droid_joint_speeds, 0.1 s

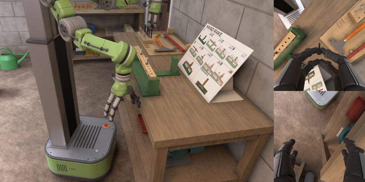R joints 35 -26 57 62 143 113 60, 368 -396 834, 0 0 -100, 67 74 0, 126, tips 18 -74 147, 18 74 147, -18 74 147, -18 -74 147. L joints 8 -24 75 66 68 -158 -55, 452 253 1007, 0 1 -100, 44 90 1, 2, tips 18 8 146, 18 -10 147, -18 -5 146, -18 7 146. Torso joints 800. Base. Camera 495 -1123 1399, -8 84 -54, 99 12 4

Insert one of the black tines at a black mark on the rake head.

[0.00, 0.00, 0.00, 0.00, 0.00, 0.00, 0.00, 0.00, 0.000, 0.000, 0.000, 0.000, 0.000, 0.000, 0.000, 0.000, 0.000, 0.000, 0.000, 0.000, -0.57, -0.71, 0.38, 0.28, -0.09, 0.11, 0.48, 1.00, 0.000, 0.000, 0.000, 0.000, 0.000, 0.000, 0.000, 0.000, 0.000, 0.000, 0.000, 0.000, 0.000, 0.000, 0.000, 0.00]
